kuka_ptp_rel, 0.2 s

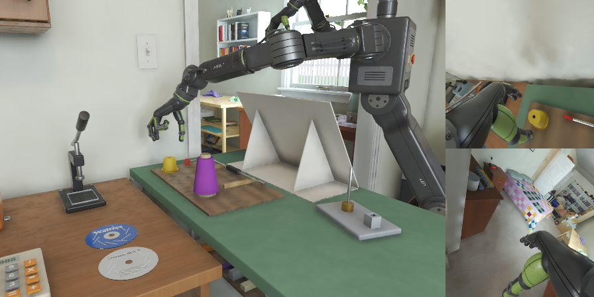R joints 98 29 -52 101 67 -115 58, 484 -128 469, 0 0 -100, 100 0 0, 96, tips 15 -12 123, 21 106 124, 4 106 125, -13 107 122, -28 104 102. L joints 79 67 -94 67 74 -42 29, 567 545 124, -1 0 -100, -94 -33 0, 74, tips 15 -4 124, 24 -92 125, 7 -94 125, -10 -40 66, -21 -39 60. Torso joints 465. Base. Camera -181 1368 361, 53 -81 -24, -84 -54 -1

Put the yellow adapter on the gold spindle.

R: PTP_REL {A1 0.02, A2 0.05, A3 0.06, A4 0.16, A5 0.07, A6 -0.08, A7 0.10}
L: PTP_REL {A1 -3.89, A2 -1.78, A3 -0.19, A4 -2.75, A5 -0.21, A6 4.12, A7 0.55}
L: GRIP(59.6)
L: SET_thumb({thumb_x 0.1, thumb_y -5.2, thumb_z -0.5})
L: SET_index({index_x -0.1, index_y 4.3, index_z -0.5})
L: SET_middle({middle_x 0.0, middle_y 9.2, middle_z -0.1})
